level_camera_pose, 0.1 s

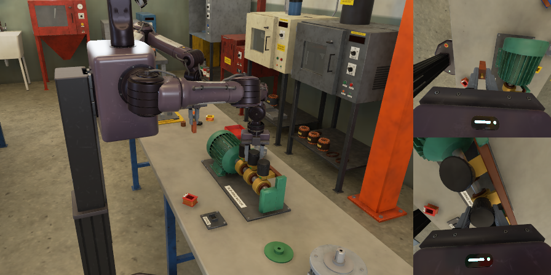R 203 666 1253, 0 100 0, 100 0 -2, 47. L -51 578 1435, 0 100 0, 93 0 36, 15. Base. Camera 850, 0 42 91, 100 -1 0
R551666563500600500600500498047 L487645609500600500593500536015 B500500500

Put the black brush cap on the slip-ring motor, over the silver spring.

R551667563500600500588500452037 L487645609500600500593500536008
